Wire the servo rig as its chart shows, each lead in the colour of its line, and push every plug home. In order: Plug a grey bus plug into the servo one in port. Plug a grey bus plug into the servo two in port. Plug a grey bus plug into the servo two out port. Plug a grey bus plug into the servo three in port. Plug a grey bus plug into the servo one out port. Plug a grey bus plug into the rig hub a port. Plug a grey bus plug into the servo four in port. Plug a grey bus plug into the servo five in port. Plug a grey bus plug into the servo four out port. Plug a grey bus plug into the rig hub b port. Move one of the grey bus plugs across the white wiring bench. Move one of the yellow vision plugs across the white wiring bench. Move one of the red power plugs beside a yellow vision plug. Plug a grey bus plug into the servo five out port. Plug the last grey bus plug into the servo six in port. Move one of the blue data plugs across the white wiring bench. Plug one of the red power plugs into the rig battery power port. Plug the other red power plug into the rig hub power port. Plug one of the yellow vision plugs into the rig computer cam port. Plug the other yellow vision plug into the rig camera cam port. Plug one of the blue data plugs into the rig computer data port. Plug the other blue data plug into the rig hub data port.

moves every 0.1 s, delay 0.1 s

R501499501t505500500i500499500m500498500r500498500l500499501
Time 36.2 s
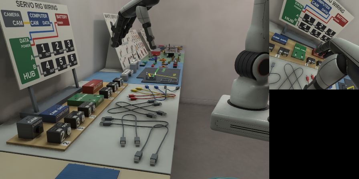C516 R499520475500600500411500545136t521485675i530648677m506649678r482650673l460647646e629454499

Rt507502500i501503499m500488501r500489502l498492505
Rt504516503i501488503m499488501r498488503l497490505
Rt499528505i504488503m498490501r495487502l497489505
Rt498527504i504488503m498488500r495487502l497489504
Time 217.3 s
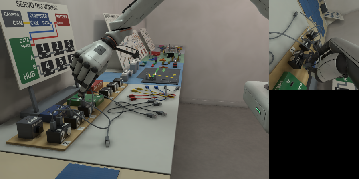C516 R452563463446584503480491402000t529558675i532589678m508553598r486552585l470552579e566450459

R509502503489501506500
R508502502490501505500
R505500501494500503500
hold
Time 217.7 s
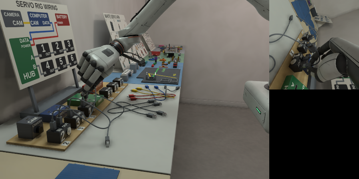C516 R455563464440580492480475405000t529558675i532589678m508553598r486552585l470552579e566452463

R501500500
hold
hold
hold
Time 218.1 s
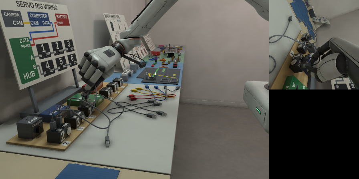C516 R455564464440580491480474405000t529558675i532589678m508553598r486552585l470552579e566453463

R500500499501500499500
R499501499502500498500
R500500499502500498500
R501499499
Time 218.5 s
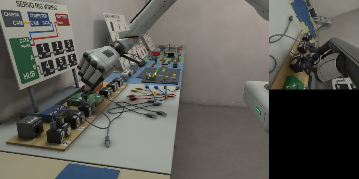C516 R455564464442581492480477405000t529558675i532589678m508553598r486552585l470552579e566453463

R501500500
R501502500
R501503500
R501502500
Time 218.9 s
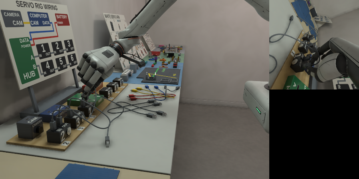C516 R455565464442581493479477405000t529558675i532589678m508553598r486552585l470552579e565453463

R501501499502500500500
R501501498503500499500
R501501498503500499500
R501502499503500500500
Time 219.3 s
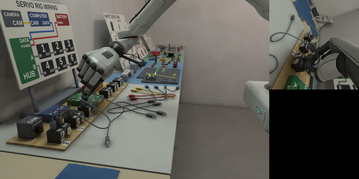C516 R455566464443582495479480404000t529559675i532589678m508553598r486552585l470552579e565452462

R501502499502500500500
R501501499
hold
hold
R501502499
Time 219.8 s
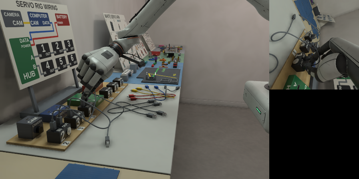C516 R455566463443582496479481404000t529559675i532589678m508553598r486552585l470552579e566452461

hold
hold
hold
R501500500
hold
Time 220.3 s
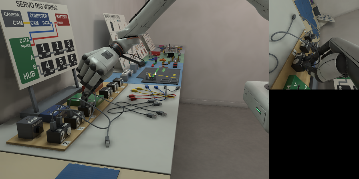C516 R455566463443582496479481404000t529559675i532589678m508553598r486552585l470552579e566452461

hold
Rt506490500i500499500
Rt510490499i500499500
Rt510490499i500501500
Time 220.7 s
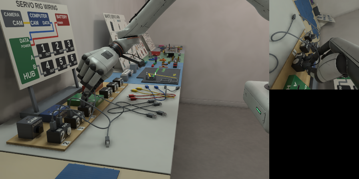C516 R455566463443582496479481404000t534552674i532589678m508553598r486552585l470552579e566452461

Rt504494500i500501500
Rt497501501i500501500
Rt494504501
Rt495505501
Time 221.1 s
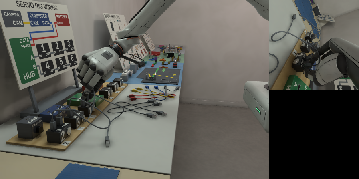C516 R455566464443582497479481404001t535549675i532590678m508553598r486552585l470552579e566452461

Ri500499500
hold
hold
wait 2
R501495498502500498500
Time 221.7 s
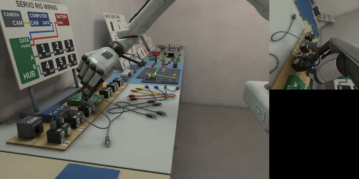C516 R455566463443582497479481404000t533552676i532589678m508553598r486552585l470552579e566452461

R501491497504499496500i500501500
R500489495506498495500
R500491495507498494500t498498501i499502500
R500492496507499495500t498496501
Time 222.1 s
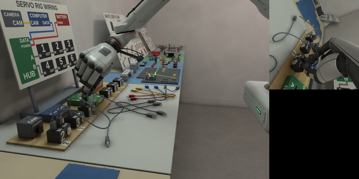C516 R455563462449586502480491402000t533552676i531589678m508553598r486552585l470552579e566449458

R500494496505499496500t498496501
R501496498t498497500i499502500
Rt499497500
hold
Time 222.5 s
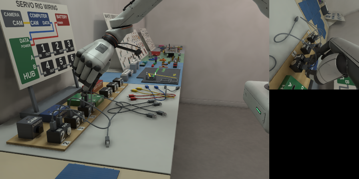C516 R455562462452587506481496402003t530547676i530590678m508553598r486552585l470552579e567448456

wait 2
Rt500500501
hold
R501499499501500500500
hold
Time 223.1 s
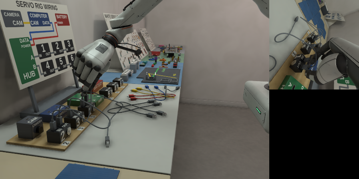C516 R455562462452587506481496402004t530546677i530591678m508553598r486552585l470552579e567448456

hold
hold
Ri500495501
hold
Ri500496500
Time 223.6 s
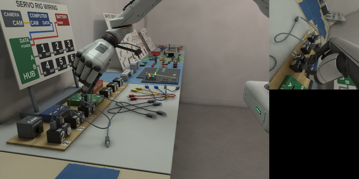C516 R455562461452587506481497402003t530546677i530587679m508553598r486552585l470552579e567447455

hold
hold
hold
hold
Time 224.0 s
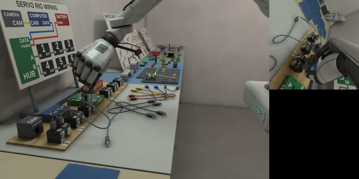C516 R455562461452587506481497402002t530546677i530586678m508553598r486552585l470552579e567447455

hold
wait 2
R501499501
R500499502
hold
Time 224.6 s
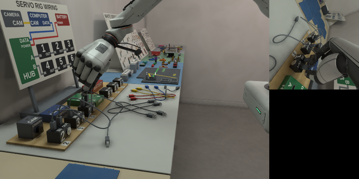C516 R455562462452587506481497402002t530546677i530586678m508553598r486552585l470552579e567448456

hold
R501499500
hold
Rt497503500i500499500
Rt500517497i500489496
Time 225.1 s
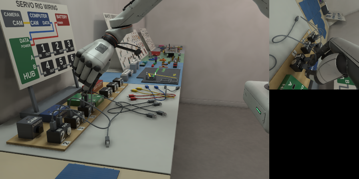C516 R455562462452587506481497402002t530546677i530586678m508553598r486552585l470552579e567448456

hold
Ri500489496
Rt502510497i499489495
Rt503514495
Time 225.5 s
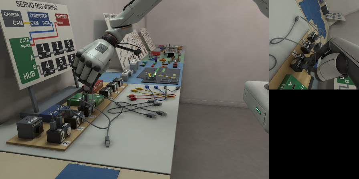C516 R455562462452587506481497402000t529557676i530579676m508553598r486552585l470552579e567448456

Rt504519493
Rt503523491
Rt503523490
Rt504525489
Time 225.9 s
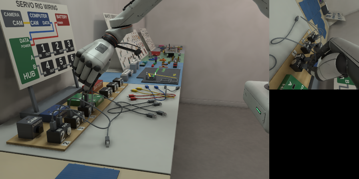C516 R455562462452587506481497402000t529561675i530580676m508553598r486552585l470552579e567448456

hold
hold
R500499499
R499500499
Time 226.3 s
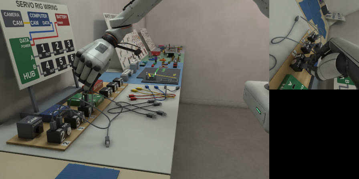C516 R455562462452587506481497402000t529562675i530581676m508553598r486552585l470552579e567448456

R500502499
R501503499
R501504499
R501505500
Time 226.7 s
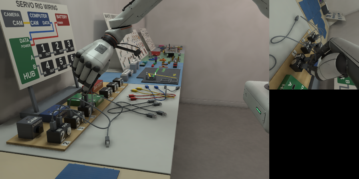C516 R454563462452587506481497402000t529562675i530581676m508553598r486552585l470552579e566448456

R501506500
R501507500
R501509499t503502499
R502510499
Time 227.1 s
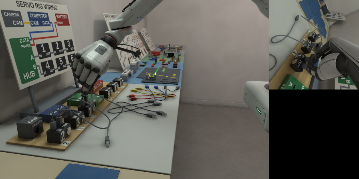C516 R454564462452587506481497402000t529562675i530581676m508553598r486552585l470552579e566449456

R502508500t501502499
R502509500t502507498
Rt502512496
Rt503517495
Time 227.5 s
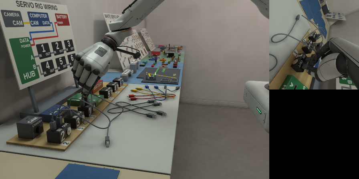C516 R454565462452587506481497402000t528559676i530579675m508553598r486552585l470552579e565450456

hold
hold
R502508500
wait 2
R502505500
R502503500
R502502500
R502503500500500500500
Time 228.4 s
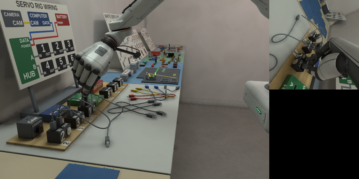C516 R454564462452587506481497402000t528559676i530579675m508553598r486552585l470552579e565449456

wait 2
Rt504495500i500505500
Rt508491500
Rt510490500i499505500
Rt509489500i500505500
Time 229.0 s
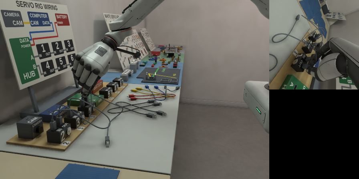C516 R454565462452587506481496402000t533553676i530583675m508553598r486552585l470552579e565450456

Rt502497501i500501500
Rt495503501i501499501
Rt492505501i500495500
Ri500495500
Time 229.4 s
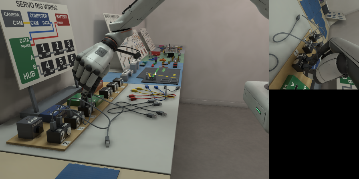C516 R454565462452587506481496402000t537548677i529584675m508553598r486552585l470552579e565450456

Rt497502500i500495500
Ri501495500
Rt499502499i501495500
Rt498503499i501495500
Rt498503498
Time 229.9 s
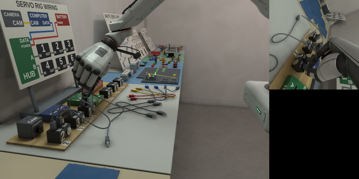C516 R454565461452587506481496402000t531552677i530580677m508553598r486552585l470552579e565449456

R501497501t499503498i499498500
R501492501t501502499i498499500
R501491501t501500500i498501499
Rt501498502i498504500
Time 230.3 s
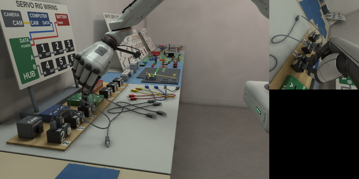C516 R454563461452588506481496402000t530555675i529580677m508553598r486552585l470552579e566448456

Rt500497501i500502500
Ri501500501
hold
hold
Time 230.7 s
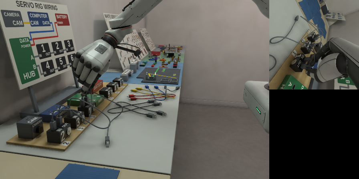C516 R454562462452587506481497402000t530552677i529582678m508553598r486552585l470552579e566448456

Rt500499501
R501498500
hold
hold
hold
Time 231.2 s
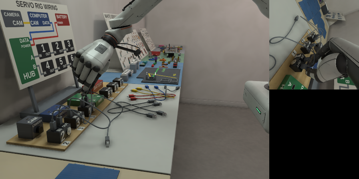C516 R454562462452587506481497402000t530551678i530581678m508553598r486552585l470552579e566448456

Rt500495500i500505501
hold
Ri500504500
hold
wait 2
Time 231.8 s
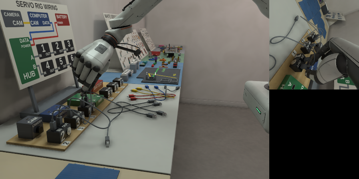C516 R454562462452587506481497402002t530546678i530586678m508553598r486552585l470552579e566448456

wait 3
R503484500
R505468499
R508455498498501501500
R511455496496502502500
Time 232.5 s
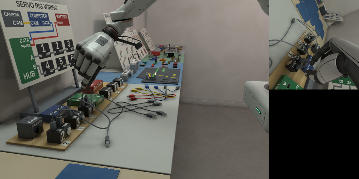C516 R456551461451587506480495402002t530546678i530586678m508553598r486552585l470552579e571442454

R514464493492504504500
R517480490488506506500
R518490489487509508500
R518495488487510508500
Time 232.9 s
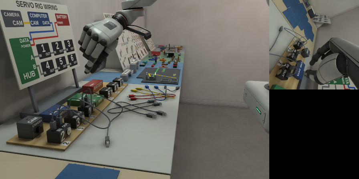C516 R462539457444583498472479406002t530546678i530586678m508553598r486552585l470552579e581434452

R520497486487511509500
R520497486488512509500
R521497484491513508500
R521498481492514508500
